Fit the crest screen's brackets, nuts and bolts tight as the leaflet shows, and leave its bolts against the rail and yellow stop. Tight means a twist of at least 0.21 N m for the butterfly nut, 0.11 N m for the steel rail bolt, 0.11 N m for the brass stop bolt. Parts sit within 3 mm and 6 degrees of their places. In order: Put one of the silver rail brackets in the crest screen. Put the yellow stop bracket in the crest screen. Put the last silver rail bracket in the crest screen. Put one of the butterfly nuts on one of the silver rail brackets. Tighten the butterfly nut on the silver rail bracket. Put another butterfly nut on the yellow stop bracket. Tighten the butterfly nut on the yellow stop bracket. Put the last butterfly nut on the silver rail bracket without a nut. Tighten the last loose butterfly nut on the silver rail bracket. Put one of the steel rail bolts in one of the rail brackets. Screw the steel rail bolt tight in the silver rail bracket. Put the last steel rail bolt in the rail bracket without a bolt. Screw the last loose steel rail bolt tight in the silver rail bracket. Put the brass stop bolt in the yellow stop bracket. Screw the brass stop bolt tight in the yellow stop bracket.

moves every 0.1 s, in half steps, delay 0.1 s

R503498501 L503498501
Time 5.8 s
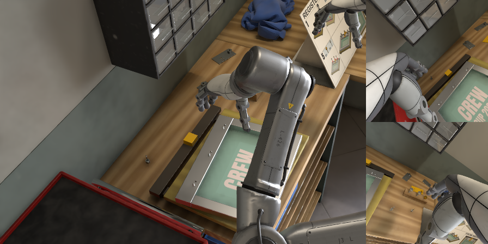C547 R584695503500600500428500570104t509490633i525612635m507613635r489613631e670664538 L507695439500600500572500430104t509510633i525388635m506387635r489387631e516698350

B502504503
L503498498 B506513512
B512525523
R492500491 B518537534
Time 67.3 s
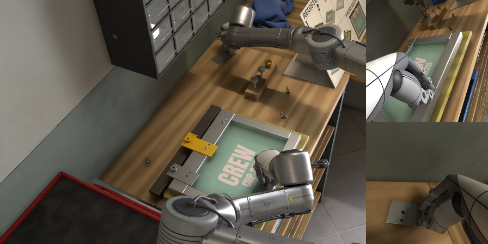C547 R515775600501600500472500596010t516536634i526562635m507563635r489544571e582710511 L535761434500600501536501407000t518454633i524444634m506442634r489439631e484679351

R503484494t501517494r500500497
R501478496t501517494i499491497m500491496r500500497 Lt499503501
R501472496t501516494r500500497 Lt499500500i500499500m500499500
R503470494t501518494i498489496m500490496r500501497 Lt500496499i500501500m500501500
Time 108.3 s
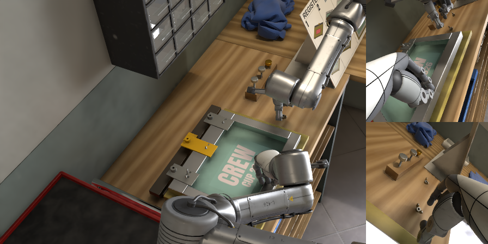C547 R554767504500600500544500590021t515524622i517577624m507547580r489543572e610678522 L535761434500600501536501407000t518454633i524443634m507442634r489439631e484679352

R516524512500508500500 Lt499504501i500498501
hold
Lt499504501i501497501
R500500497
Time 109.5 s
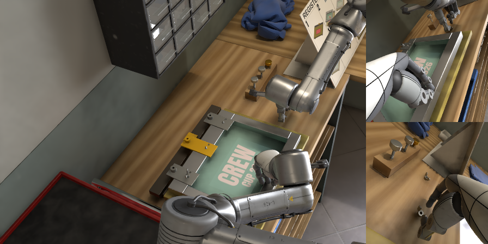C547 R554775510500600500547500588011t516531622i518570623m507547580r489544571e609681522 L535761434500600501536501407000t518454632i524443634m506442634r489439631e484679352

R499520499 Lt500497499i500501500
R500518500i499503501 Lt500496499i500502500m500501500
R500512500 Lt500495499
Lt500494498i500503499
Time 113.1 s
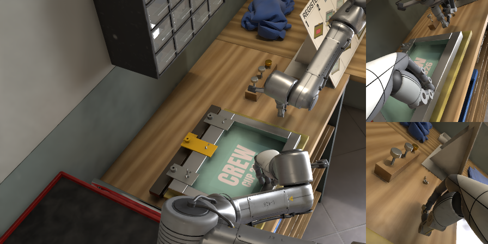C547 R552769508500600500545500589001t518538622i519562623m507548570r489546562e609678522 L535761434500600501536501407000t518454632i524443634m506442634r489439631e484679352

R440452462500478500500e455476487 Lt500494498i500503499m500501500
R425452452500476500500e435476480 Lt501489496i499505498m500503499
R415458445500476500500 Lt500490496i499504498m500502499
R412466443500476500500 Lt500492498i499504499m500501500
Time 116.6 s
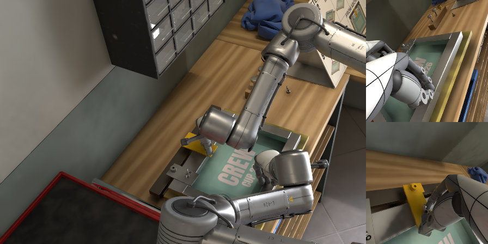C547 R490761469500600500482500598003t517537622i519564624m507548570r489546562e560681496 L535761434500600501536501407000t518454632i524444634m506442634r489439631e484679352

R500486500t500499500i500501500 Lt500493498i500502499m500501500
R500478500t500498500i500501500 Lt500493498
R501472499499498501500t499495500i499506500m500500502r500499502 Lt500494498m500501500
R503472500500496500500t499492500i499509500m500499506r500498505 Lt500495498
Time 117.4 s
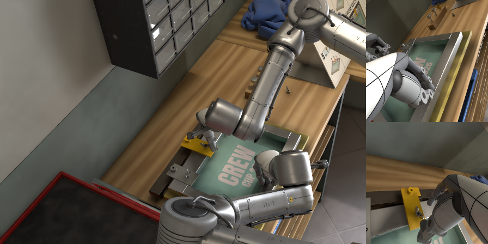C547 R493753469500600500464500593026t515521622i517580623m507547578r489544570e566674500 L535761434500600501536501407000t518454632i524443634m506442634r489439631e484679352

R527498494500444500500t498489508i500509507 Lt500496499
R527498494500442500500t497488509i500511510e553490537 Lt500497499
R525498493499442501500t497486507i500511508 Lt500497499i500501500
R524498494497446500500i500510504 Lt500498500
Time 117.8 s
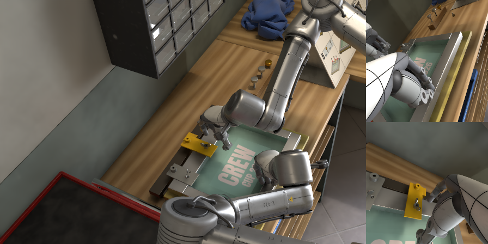C547 R498753467500600501428499570049t511506633i516595635m506547580r489544571e577672508 L535761434500600501536501407000t518454632i524444634m506442634r489439631e484679352

R520498496499456499500t499495501i500506501 Lt499498500
R514498496500468500500 Lt500498500
R507500498499482501500 Lt499499500i500500501m500499501
R503500500 Lt499501500i500499500
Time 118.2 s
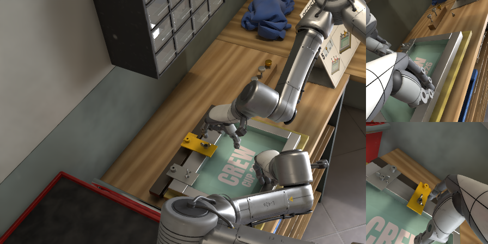C547 R501753466500600501414499550057t511501634i516601636m506547580r489544571e584672512 L535761434500600501536501407000t518454632i524443634m506442634r489439631e484679351

Lt499502501i500498501
Lt499503501m500498501
Lt499501501m500499501
R501506499 Lt499500500i500499500
R504514496500500497500 Lt499501501
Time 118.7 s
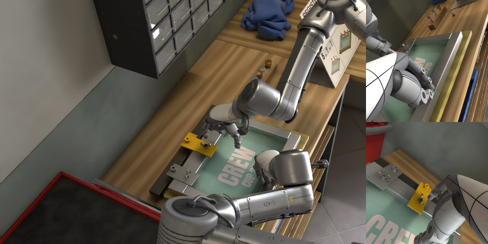C547 R501753467499600500413499550057t511501634i516601636m506547580r489544571e585673513 L535761434500600501536501407000t518454633i524444634m506442634r489439631e484679352

R505518494 Lt499502501i500498501
R503518497e491506495
R507514495
R516506488
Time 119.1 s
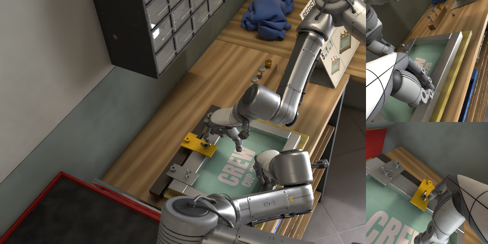C547 R502757466501600500413501549057t511501634i516601636m506547580r489544571e584674512 L535761434500600501536501407000t518454633i524443634m506442634r489439631e484679352

R516500479 Lt499503501m500498501
R507498471 Lt499504501i501498501
R495500469 Li501497501
R484500470i501498500
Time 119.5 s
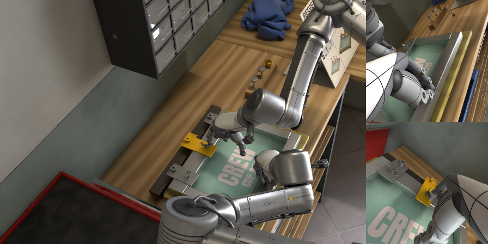C547 R504757461500600500413500550058t511501634i515603635m506547580r489544571e582675511 L535761434500600501536501407000t518454633i524444634m506442634r489439631e484679352

R476498479i502497500
R469498486 Lt499501501i500499501m500499501
R469500502 Lt499499500m500499500
R474500514i502504500 Lt500498499i500501500
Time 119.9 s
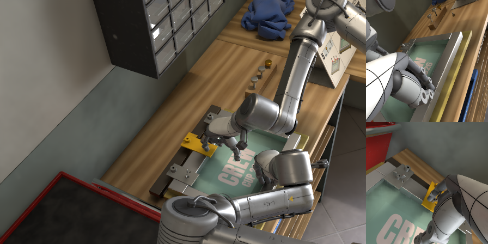C547 R499757459501600500413501550054t511501634i516597635m506547580r489544571e577676509 L535761434500600501536501407000t518454633i524443634m506442634r489439631e484679352

R484500524i501505500e504498504 Lt499499500i500499500
R492500530i501507500e512496508 Lt499501500
R503500530i499506499e518496510 Lt499499500
R516500527 Lt500496499i500502500m500501500
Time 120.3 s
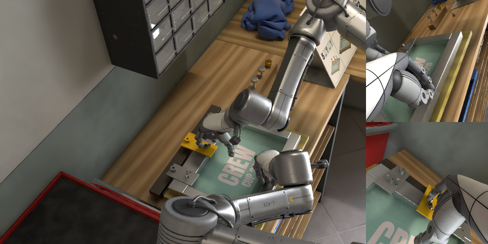C547 R496757463501600500413501549056t511501634i519599636m506547580r489544571e578675509 L535761434500600501536501407000t518454632i524443634m506441634r489439631e484679352

R525500520i498505499 Lt500493498i499504499m500502500
R530500508i497502499 Lt500491497i499505499
R531500495i497500500 Lt500492498i499504499
R527500484i497497500 Lt500495498i500502499
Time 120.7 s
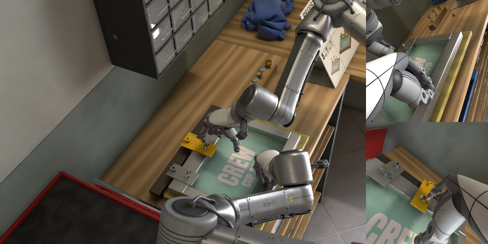C547 R501757466500600500413500549060t511501634i517607634m506547580r489544571e583675512 L535761434500600501536501407000t518454632i524444634m506443634r489439631e484679352

R519500476i498495501 Lt499498500i500501500m500499501
R508502470i499492501 Lt499501500i500499500m500498501
R497500468i500491502 Lt499502501i500499501
R485500468i502489502 Lt499503501i500498501
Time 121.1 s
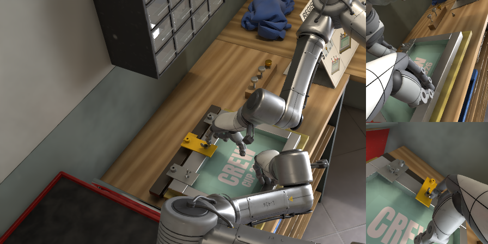C547 R504757461500600500413500550059t511501634i513605634m506547580r489544571e582676512 L535761434500600501536501407000t518454632i524443634m506443634r489439631e484679352

R476500479i503491502e469498480 Lm501497501
R470500489i504495501 Lt499504501
R469500502 Li501497501
R472500513i502503500 Lm500498501
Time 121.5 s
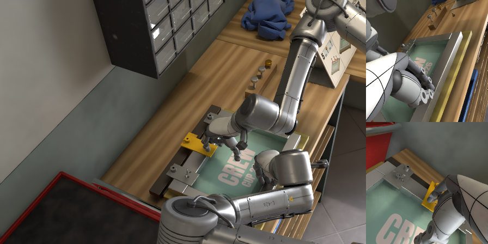C547 R499757459501600500413501550053t511501634i516594636m506547580r489544571e578676509 L535761434500600501536501407000t518454632i524443634m507442634r489439631e484679352

R483500522i501506500 Lt499502501i500498501
R493500529i501508500 Lt500497499i500501500m500500501
R505500531i500510499 Lt500494498i500502499m500501500
R516500527i499509498 Lt500494498
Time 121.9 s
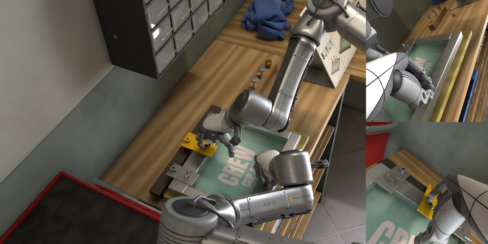C547 R497757464501600500413501549054t511501634i519597637m506547580r489544571e579676510 L535761434500600501536501407000t518454632i524443634m507442634r489439631e484679352

R525500520i498509498 Lt500495499
R529500510e519492509 Lt500495499
R530500497i497501500e510494504 Lt500495498
R527500484i497497500 Lt500495498
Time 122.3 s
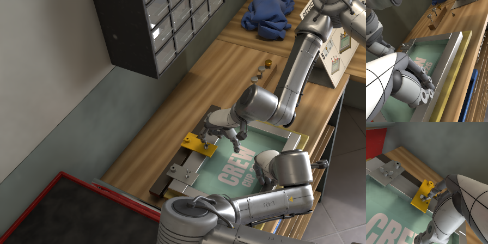C547 R502757466500600500413500549060t511501634i518609634m506547580r489544571e584675512 L535761434500600501536501407000t518453632i525443634m506443634r489439631e484679352

R520500475i497494501 Lt500497499i499502500m500499500
R510500471i498492501 Lt500497499
R497500468i499490502 Lt500495499i499503500
R487500470i501489502 Lt500494498
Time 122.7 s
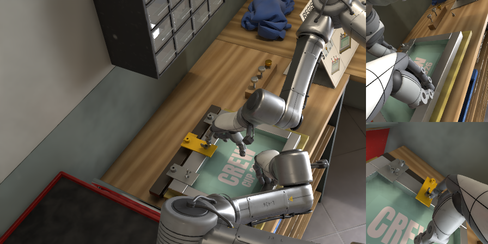C547 R504757462500600500413500550060t511501634i513608634m506547580r489544571e583675512 L535761434500600501536501407000t518454632i524443634m506442634r489439631e484679352

R477500477i503489502 Lt500494498m500501500
R469500486i504493501 Lt500496498i500501499
R467500500i504498501 Lt500497500m500500501
R474500514i503502500 Lt499499500i500499500m500499501
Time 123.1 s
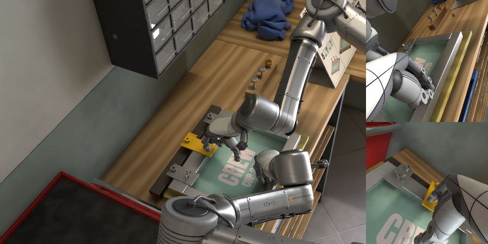C547 R499758458501600500413501550053t511501634i515593636m506547580r489544571e578676509 L535761434500600501536501407000t518454632i524443634m506443634r489439631e484679352

R483500525i502506500e503494500 Lt500497499i500501500
R492500530i501508500e512494508 Lt500497499i500503500
R503500530i500510499 Lt499498499i500502500m500499500
R516500527i499510499 Lt500497499
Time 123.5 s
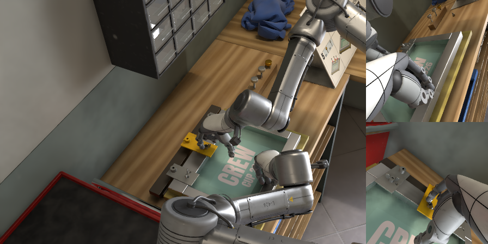C547 R497757464501600500413501549054t511501634i519596637m506547580r489544571e579675510 L535761434500600501536501407000t518454632i524444634m506443634r489439631e484679352

R525500520i498509498 Lt500498499
R532500510i498506499 Lt499498500
R531500495i497501499 Lt500496499
R527500484i497498500 Lt500494498i499502499m500501500
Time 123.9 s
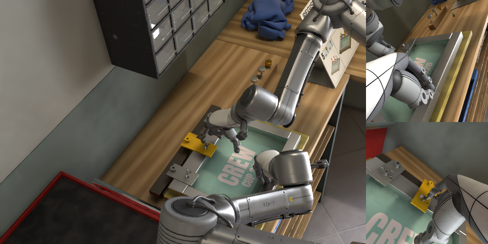C547 R501757466500600500413500549060t511501634i519608635m506547580r489544571e583676512 L535761434500600501536501407000t518454632i524444634m506442634r489439631e484679352

R519500476i496495501 Lt500494498
R508500470i498492501 Lt500495498
R497500468i499489502e474498484 Lt500495499
R487500470i501488502 Lt500495498
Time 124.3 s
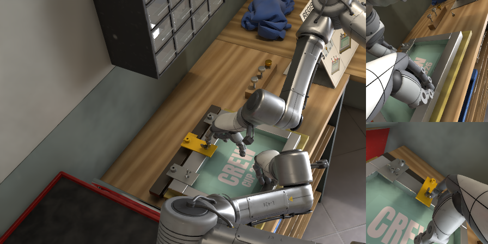C547 R504758461500600500413500550060t511501634i513607634m506547580r489544571e582676512 L535761434500600501536501407000t518454632i524443633m506443634r489439631e484679352

R477500477i503489502 Lt500493498i500503499
R468500488 Lt500494498
R469500502i504499501 Lt500494498
R474500514i503503500 Lt500495498
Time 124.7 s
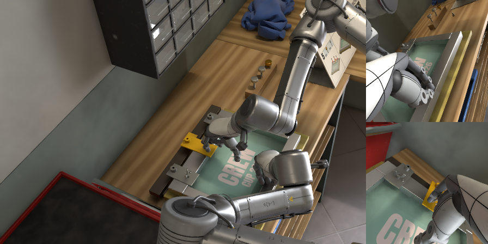C547 R499758459501600500413501550053t511501634i516593636m506547580r489544571e577676509 L535761434500600501536501407000t518453632i525443633m506443634r489439631e484679352

R483500522i502505500 Lt500495499i499503500
R493500529i501508500
R503500530i500510499
R513500528i499510499e520492510 Lt500496499i500502500
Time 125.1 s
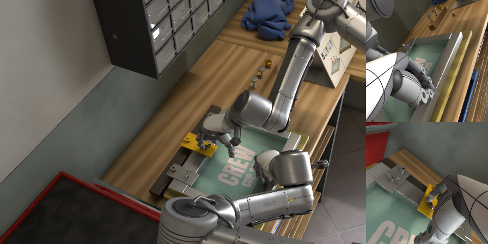C547 R497758463501600500413501549054t511501634i519595637m506547580r489544571e578676510 L535761434500600501536501407000t518453632i524443634m506443634r489439631e484679352

R524500521i498509498e523494513 Lt499499500i500501500m500499501
R530500511i498506499e522500512 Lt499501500i500499500m500498501
R532500497i497502499e515502508 Lt499502501
R527500484i497498500 Lt499503501i500498501
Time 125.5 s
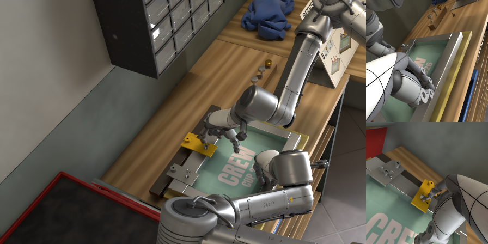C547 R502758466500600500413500549060t511501634i518609634m506547580r489544571e584675513 L535761434500600501536501407000t518453632i524443634m506442634r489439631e484679352

R519500476i496495501 Lt499504501i500498501m500498501
R507500471i498492502 Lt499503501
R501500474i499489502 Lt499503501
Ri501488502 Lt499500501i500499501m500499501
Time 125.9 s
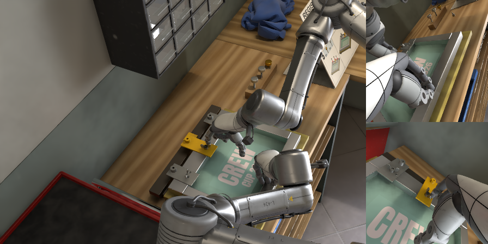C547 R504758462500600500413500550061t511501634i513609634m506547580r489544571e582676512 L535761434500600501536501407000t518454632i524444634m506442634r489439631e484679352

R500496494i503487502 Lt500497499i500501500m500499500
R501492501i504490502 Lt500497499
R502482504 Lt499499499i499500500
R501470501i503497501 Lt499500500i500499500
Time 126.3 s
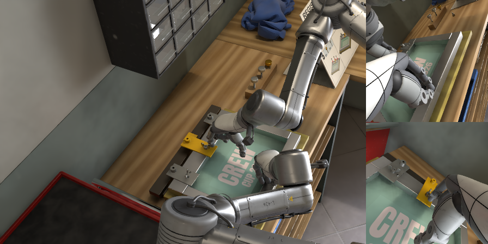C547 R504756462500600500413500550054t511501634i516596636m506547580r489544571e583675512 L535761434500600501536501407000t518454632i524444634m506442634r489439631e484679352

R499472499i501503500 Lt500498500i500501500
R500486497i500506499 Lt500493498i500503499m500501500
Lt501488496i499506498m500503499
R500500500 Lt500489496
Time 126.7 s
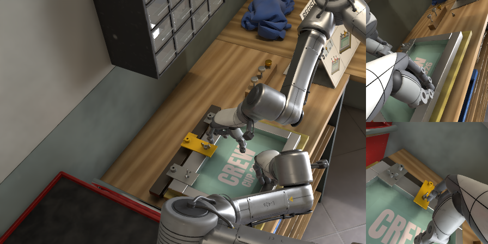C547 R505753462500600500413500549056t511501634i517600636m506547580r489544571e584673512 L535761434500600501536501407000t518453632i524443634m506443634r489439631e484679352

Ri499500500 Lt500492497i499504499m500501500
R497498500500498500500t501504500i500496500 Lt500495499i499503500m500499501
R495498503500494500500t502507499i500492499 Lt500498499i500501500m500498501
R488500508500486500500t502510495i500490495e506494503 Lt499499500
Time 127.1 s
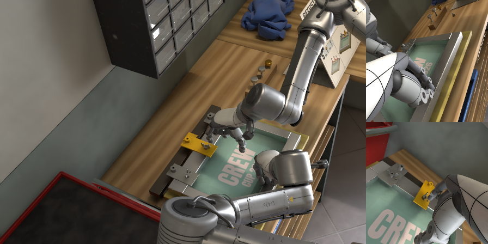C547 R504752462501600500412501548051t511505634i516596635m506547580r489544571e584673512 L535761434500600501536501407000t518453632i524444634m506443634r489439631e484679352

R481500512500480500500t503510492i500489492 Lt499501500i500499500
R475498516500476500500t503510490i500490490 Lt499502501i500498501m500498501
R474500517500472500500t502510493i500490493 Lt499502501
R474500517499472501500t501508497i500499499 Lt499499500i500500501
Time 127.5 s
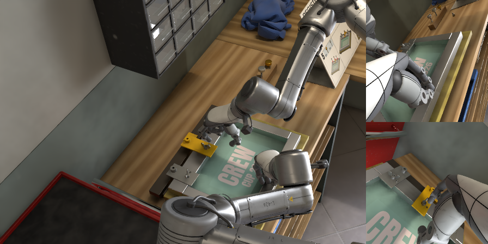C547 R500752465501600500406501534032t514517625i517583626m506547580r489544571e586671513 L535761434500600501536501407000t518454632i524443634m506442634r489439631e484679352

R474500517499472501500t499501502i500499501m500500499r500500499 Lt499498499m500499500
R473500516499472501500t499495502i500498499m500500501r500500501 Lt499499500
R473498516499474501500t500498499i500498498 Lt499500500i500499500
R477500514500478500500t500502497i500499498r500500501 Lt499500500
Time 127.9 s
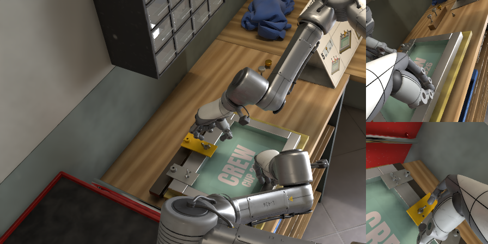C547 R493753469501600500401501511030t514517624i517580624m506547580r489543572e588671514 L535761434500600501536501407000t518454632i524444634m506442634r489439631e484679352

R482504511501482501500t501504498i501497500e496492496 Lt499499500
R489508506500488503500t501504499 Lt500497499i500501500
R496512502499494501500i500497500 Lt500493498i499503499m500502500
R500514500 Lt500491497i499505499
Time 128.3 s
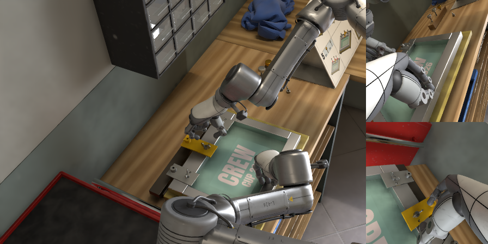C547 R490754471500600500400500501024t515522622i517577624m506547581r489543572e587671513 L535761434500600501536501407000t518454632i524443634m506442634r489439631e484679352

R499510499t500499500 Lt500491497
R499504499t500502500i501496499m500500498r500500498 Lt500492498i499504499
Rt500501500i500500499m501500500r500500499 Lt500495498i500502499m500499500
R501500499t500502500i500499500 Lt500498500i500500499
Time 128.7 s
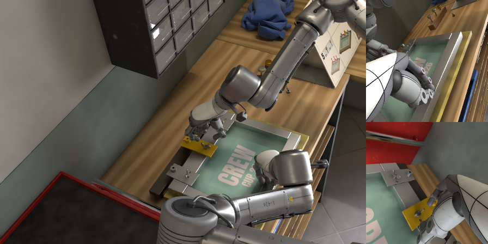C547 R490756471500600500400500501021t515524622i517575623m507547580r489544571e587672513 L535761434500600501536501407000t518453632i524443634m506443634r489439631e484679352

Rt500501500i499502501m500500501r500500501 Lt499500500i500499500m500498501
Lt499501501i500499501
R500502497501498499500i500501500 Lt499500500i500501501
R498506493501492499500 Lt499499499i500501500
R497512492500492500500 Lt499500500
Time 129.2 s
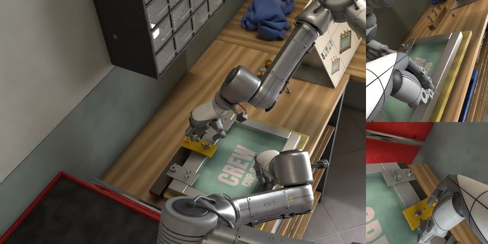C547 R490757470501600500400501499021t515524622i517577624m507547580r489544571e586672513 L535761434500600501536501407000t518454632i524444634m506443634r489439631e484679352

R498518493500494500500 Lt499501501i500499501
R500520494 Lt499499500
R500518497 Lt500495499i500502500m501500500
R500512497 Lt500497499i500501500
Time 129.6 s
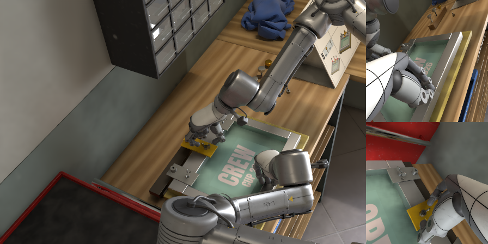C547 R490761470501600500400501496021t515524622i517577623m507547580r489544571e585675513 L535761434500600501536501407000t518454632i524444634m506442634r489439631e484679352

Lt499499500i500499500m500499500
R500502500 Lt499501501i500498501
R500500500 Lt499502501m500498501
Lt499504501i500498501m500498501
Rt500504500i500496500
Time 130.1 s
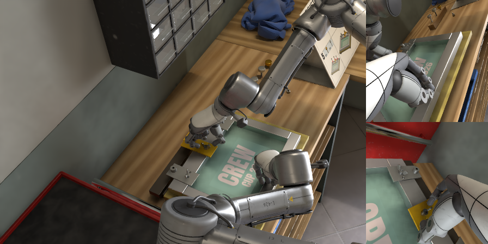C547 R490761470501600500400501496021t515524622i517577623m507547580r489544571e585676513 L535761434500600501536501407000t518454632i524444634m507442634r489439631e484679352

Rt501505500i501495500 Li501497501
Rt501505500 Lt499503501
Rt501505500i501495500 Lt500498500i500499500m500500501
Rt501505500i500495500 Lt500495499i500501500m500501500
Rt501505500i500495500 Lt500494498i500502499
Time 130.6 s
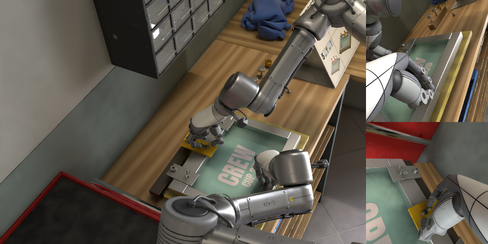C547 R490761470501600500400501496012t516531622i518571624m507547580r489544571e585676513 L535761434500600501536501407000t518454632i524443634m506442634r489439631e484679352

Rt501505500i500495500 Lt500495498
Rt501505500i500500499 Lt500497499i500502500
Rt501505500i500501499 Lt499498499i500501500m500499500
Rt501505500i500501500 Lt500496499i499502500
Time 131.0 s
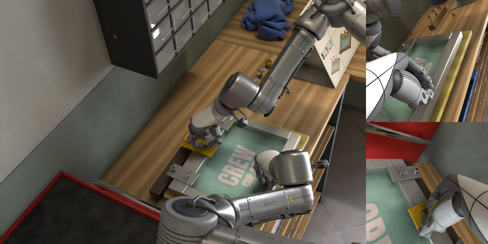C547 R490761469501600500400501496005t517536622i518568624m507547580r489544571e585676513 L535761434500600501536501407000t518454632i524443634m506443634r489439631e484679352

R501500499500518500500t500504498i501493498m500500499r500500499 Lt500496499
R501500499501546501500t501512495i503484494m500500497r500500497 Lt500495499
R501500499501566501500t502518492i504478489m500500496e472522489 Lt500494498i500502499m500501500
R501498496500572500500t501518492i504478488r500500497 Lt500495498
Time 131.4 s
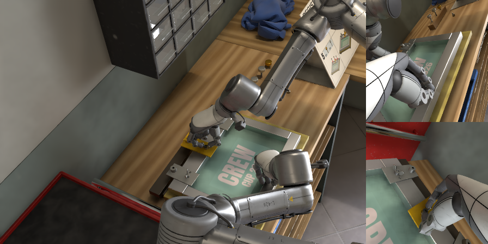C547 R490761470500600500401500512001t518540621i519567623m507547579r489544570e584678513 L535761434500600501536501407000t518454632i524444634m506442634r489439631e484679352

R501498496500572500500t502519492i504478487m500500497r500500497 Lt500496499i500501500
R501498496501572501500t502520491i505476486m500500497r500500497e449508467 Lt500497499m500499500
R500498497503572500500t502520491m500500497r500500497 Lt500495499i499502500m500500501
R500498497501572499500t502520491m500500497r500501497 Lt500496499
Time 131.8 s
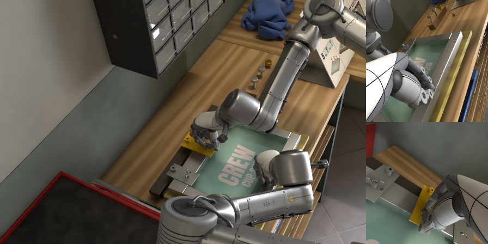C547 R490762469500600500425500566000t518540621i518565624m507547574r489544566e573681507 L535761434500600501536501407000t518454632i524444634m506442634r489439631e484679351

R500498497501574499500t502521491m500500497r500501497 Lt500496499
R501498496503574500500t502521491m500500497r500501497 Lt499498499i500501500m500499500
R500498497503574500500t502521491i504478486m500500497r500501497e446514455 Lt499500500i500499500
R500498497503572500500t502521491m500501497 Lt499502501i500498501m500498501
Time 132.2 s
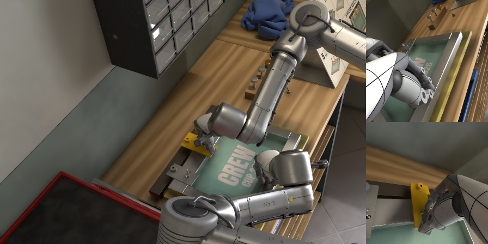C547 R490762469500600499462501593000t518540621i519565624m507547571r489545563e565684501 L535761434500600501536501407000t518454632i524444634m506443634r489439631e484679352

R498498496503574500500t502522491r500501499e452516452 Lt499502501
R498498496501574499500t502520492i502480488m500501499e452498449 Lt499498500i500501501m500499501
R497498497501574499500t501516494i501483491e453472442 Lt500498499i500501500
R497500497503576500500t501513496i500486493m500500501r500500501e451458435 Lt499499500
